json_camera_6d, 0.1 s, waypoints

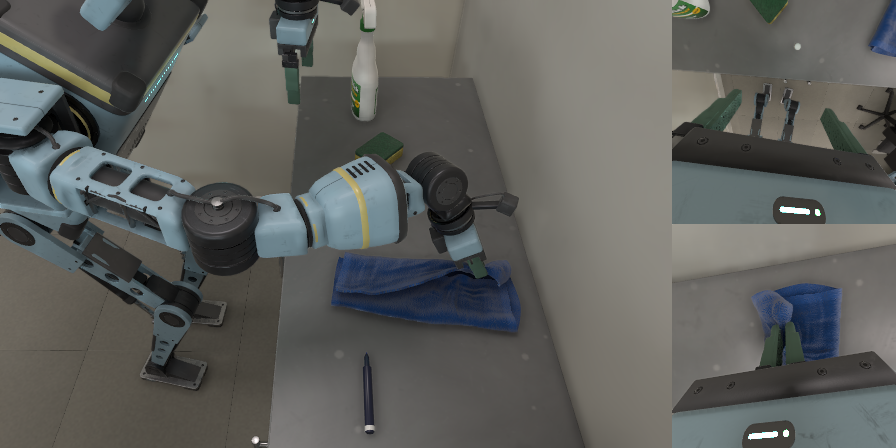R 241 73 876, 46 65 60, 3 67 -74, 6. L -62 -261 921, -1 66 75, -15 74 -66, 110. Camera 753, 1 -66 -75
{"right": {"position": [0.241, 0.073, 0.876], "rotation": [0.886, -0.362, -0.291, 0.028, 0.668, -0.744], "gripper": 0.006}, "left": {"position": [-0.062, -0.261, 0.921], "rotation": [0.988, 0.118, -0.096, -0.152, 0.738, -0.658], "gripper": 0.110}}

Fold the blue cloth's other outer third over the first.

{"right": {"position": [0.244, 0.083, 0.859], "rotation": [0.882, -0.312, -0.353, -0.022, 0.721, -0.693], "gripper": 0.008}, "left": {"position": [-0.063, -0.261, 0.921], "rotation": [0.988, 0.119, -0.096, -0.152, 0.738, -0.657], "gripper": 0.110}}
